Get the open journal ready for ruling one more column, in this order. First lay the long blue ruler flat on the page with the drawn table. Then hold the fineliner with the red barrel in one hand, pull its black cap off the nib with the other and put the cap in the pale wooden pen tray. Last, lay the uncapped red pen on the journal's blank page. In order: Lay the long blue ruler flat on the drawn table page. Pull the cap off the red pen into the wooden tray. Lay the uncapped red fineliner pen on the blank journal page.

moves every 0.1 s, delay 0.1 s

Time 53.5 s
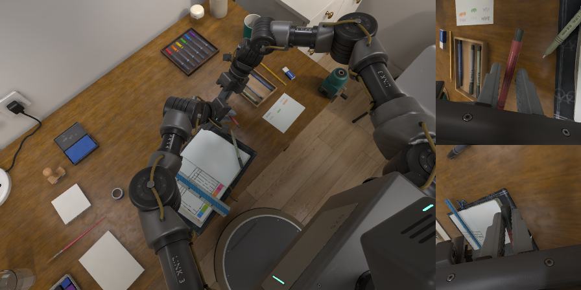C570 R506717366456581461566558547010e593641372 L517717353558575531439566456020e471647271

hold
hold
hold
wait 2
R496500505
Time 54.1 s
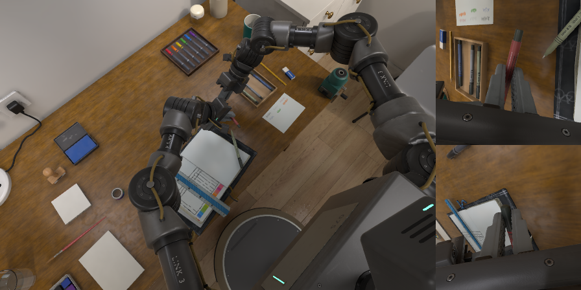C570 R506717366456581461566558547010e593641372 L517717353558575531439566456010e471647271

R491500511
R487500517
R486500518
R488500516
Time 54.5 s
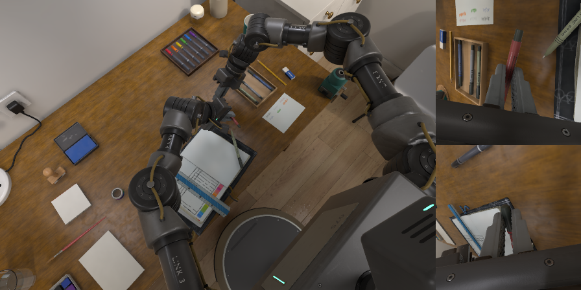C570 R502717372456581461566558547010e586640371 L517717353558575531439566456010e471647271

R491500512501500501500
R495499506
hold
hold
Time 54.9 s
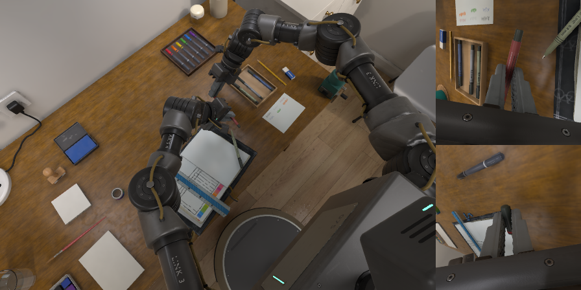C570 R499717375456581462565559548010e582640370 L517717353558575531439566456010e471647271

hold
R511503506503499497500 L495500490497500504500e492491498
R522505513506498493500 L490499480493499509500
R532506519509497490500 L486498473491499512500
R538507522512496488500 L485498469489499513500
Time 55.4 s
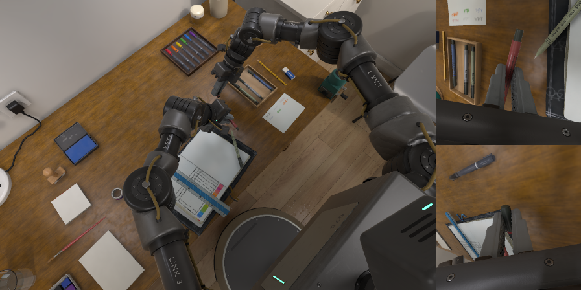C570 R505718378461585465568552552010e583637371 L514717348552581527434558451010e467642269

R542508524513495487500e505482503 L483499468488500514500
R542508524512494486500 L484499468488500515500
R542507524512494486500 L484500468489499515500
R542508524512494486500 L484501467489499515500
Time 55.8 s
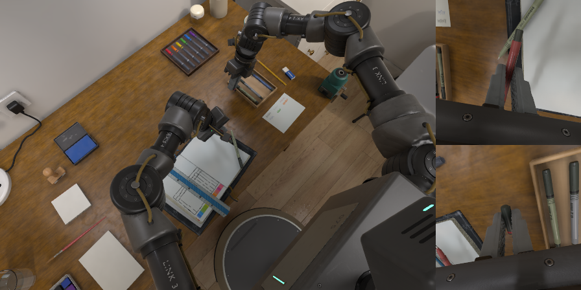C570 R522722388480596479571529564010e585631372 L508716335534593513425535443010e465634269

R541510524512495485500 L484504467488499515500
R538513522511495486500 L486507470489499515500
R527519516508496490500 L490513479492500511500
R516524509504498494500 L495516489495500507500
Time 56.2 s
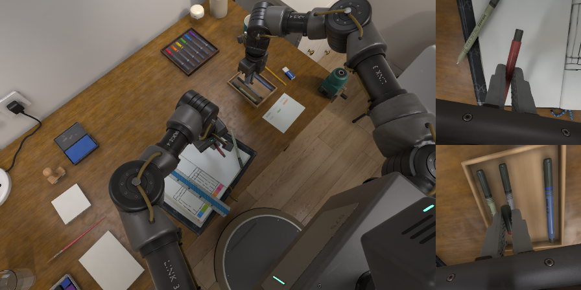C570 R539726398500600494569504572010e584630372 L501719322513599500422510439010e467632270

R507522503 L499512497497500503500
R502516501501500500510
R500508499501500500505
L500499499
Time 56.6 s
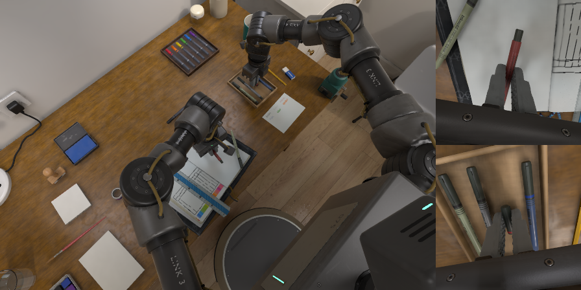C570 R541735399504600496568500573010e583635371 L501723321509599496421505439010e470633272

hold
hold
hold
R500500500
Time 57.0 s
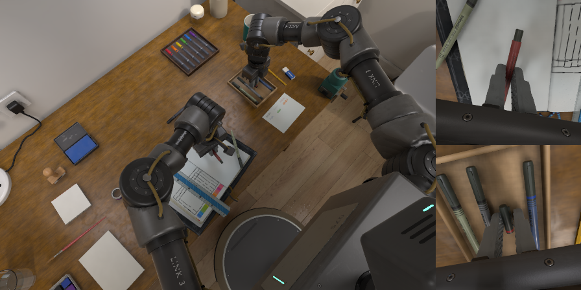C570 R541735399504600497568500573015e583635371 L501722321509599496421505439010e470633272

hold
hold
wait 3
R500491500 L501508499
R499481500500500500525 L501516499
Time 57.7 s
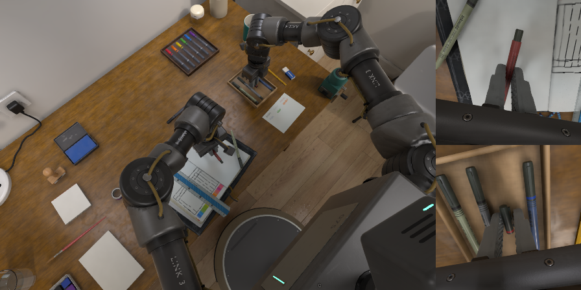C570 R541734399504600496568500573015e583634371 L501723321509599496421505439010e470634272

R499470501 L501519499
R499462501 L500517500
R500459501 L500514500
R499461500 L500511500500500500511
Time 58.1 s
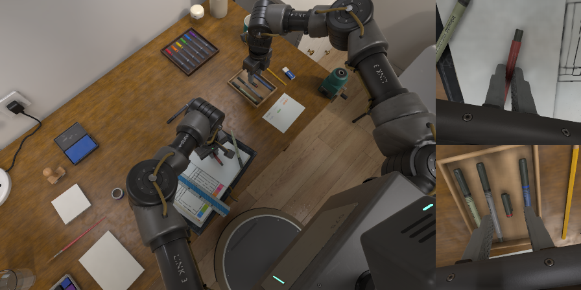C570 R541721399504600497568500573040e585628372 L501730321510599496421505439010e471638272

R499470500 L500506500
R500479500 L500502500
R500490500
hold
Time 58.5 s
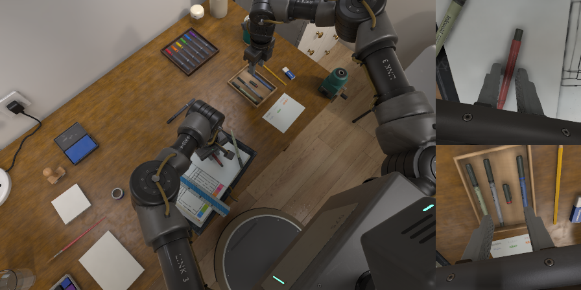C570 R541710400504600497568500573040e587620372 L501732321510599496421505439021e472640272

R500500500
hold
hold
L500492500
L499482500500500500520
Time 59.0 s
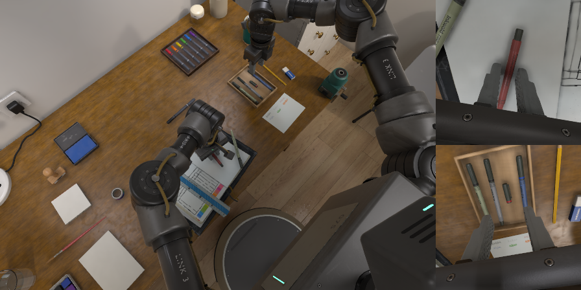C570 R541710400504600496568500573040e587620372 L501732321510599496421505439021e472640272

L499470500
L498463500e494471499
Re501497500 L498459500e495469499
L498461500
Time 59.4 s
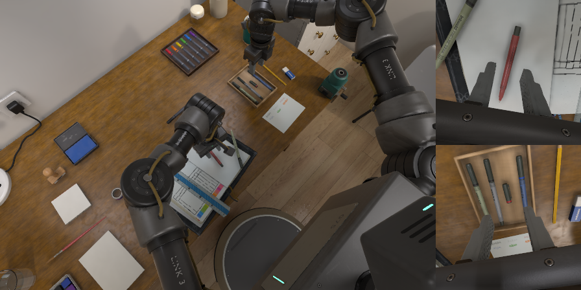C570 R541710400504600496568500573040e586620372 L500719321509599496421505439041e469629271

L498469501500500500500
L498479501e500481499
L499490500
hold
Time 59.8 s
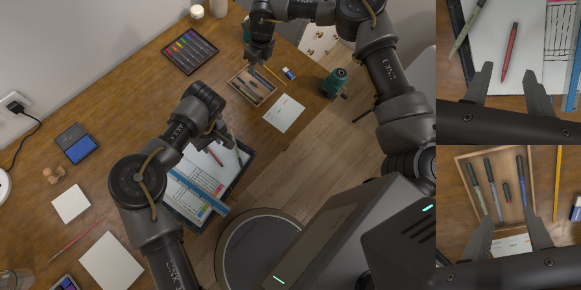C570 R541710400504600496568500573040e586619372 L500708321509599496421505439041e468622271

hold
L500500500
hold
hold
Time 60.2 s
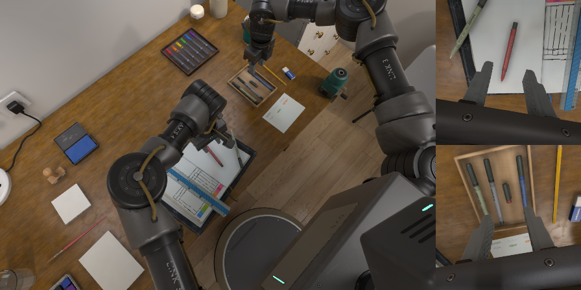C570 R541710400504600496568500573040e586619372 L500708321509599496421505439041e469622271

hold
hold
hold
hold
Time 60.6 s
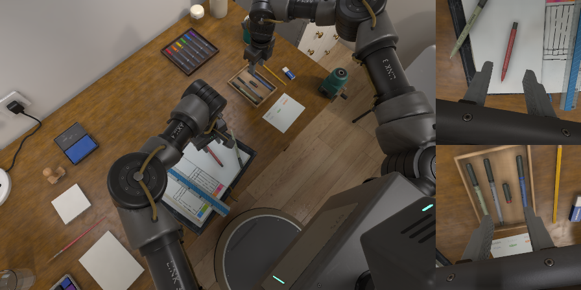C570 R541710400504600496568500573040e586619372 L500708321509599496421505439041e469622271

done
